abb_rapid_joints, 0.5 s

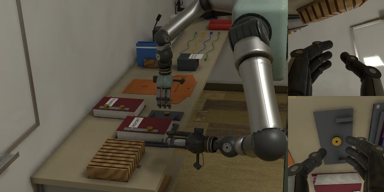R joints 89 50 -117 101 -62 -6 51, 485 -296 69, 1 1 -100, 1 100 1, 36, tips 0 -28 145, 23 26 146, 0 26 146, -23 26 147. L joints -23 52 -65 122 66 8 -92, 357 199 138, 98 -18 -7, 19 91 37, 15, tips 0 18 144, 23 -15 146, 0 -15 146, -23 -15 146. Torso joints 796. Base. Camera -30 1720 956, 27 -89 -38, -96 -27 -6
T_ROB_R: MoveAbsJ [89.0,50.0,-117.3,101.5,-61.8,-6.0,50.5], vmax, fine, tool0;
T_ROB_R: g_MoveTo 36.0;
T_ROB_R: Set_thumb [0.0,-27.7,145.1];
T_ROB_R: Set_index [23.0,26.2,146.5];
T_ROB_R: Set_middle [0.0,26.0,146.4];
T_ROB_R: Set_ring [-23.0,25.9,146.6];
T_ROB_L: MoveAbsJ [-22.6,51.9,-65.1,122.4,65.6,8.1,-92.0], vmax, fine, tool0;
T_ROB_L: g_MoveTo 15.0;
T_ROB_L: Set_thumb [0.0,17.5,144.4];
T_ROB_L: Set_index [23.0,-15.0,146.0];
T_ROB_L: Set_middle [0.0,-15.2,146.3];
T_ROB_L: Set_ring [-23.0,-15.3,146.3];
Set_torso [795.8];
Set_base [0.0,0.0,0.0];

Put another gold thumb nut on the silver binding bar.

T_ROB_R: MoveAbsJ [83.4,47.5,-117.9,96.6,-57.1,-8.0,48.2], vmax, fine, tool0;
T_ROB_R: g_MoveTo 22.3;
T_ROB_R: Set_thumb [0.0,-14.9,141.3];
T_ROB_R: Set_index [23.0,19.8,145.0];
T_ROB_R: Set_middle [0.0,19.7,145.0];
T_ROB_R: Set_ring [-23.0,18.5,145.1];
T_ROB_L: g_MoveTo 14.9;
T_ROB_L: Set_thumb [0.0,17.6,144.2];
T_ROB_L: Set_index [23.0,-15.8,146.1];
T_ROB_L: Set_middle [0.0,-15.1,146.2];
T_ROB_L: Set_ring [-23.0,-15.5,145.9];
Set_base [0.1,-0.1,0.0];
